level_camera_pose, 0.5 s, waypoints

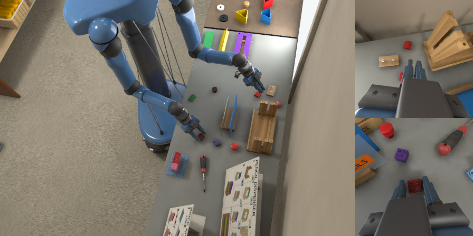R -90 1750 752, 53 73 -42, -62 0 -78, 42. L 262 1663 977, 54 73 -42, -62 0 -79, 9. Base. Camera 1779, -11 89 44, 99 13 0
R477938438553573458438500422042 L566916494554573458438500421009 B500500500

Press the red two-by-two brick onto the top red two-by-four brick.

R478939438553573457438500422002
